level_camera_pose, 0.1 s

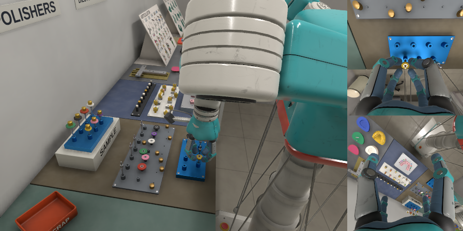R 175 159 884, 0 100 0, -26 0 -97, 126, tips 0 -73 123, 72 0 123, 0 72 123, -72 0 123. L 88 430 469, -1 100 0, -59 -1 81, 22, tips 0 18 123, 17 0 123, 0 -17 123, -17 0 123. Camera 1341, 2 55 84, 100 -4 0
R544540471500600500474500403126t500500500i500500500m500500500r500500500 L522607367499600500441499581022t500500500i500500500m500500500r500500500

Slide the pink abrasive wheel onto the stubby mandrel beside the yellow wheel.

L522607367499600500441499581023i501500500m500499500r499500500
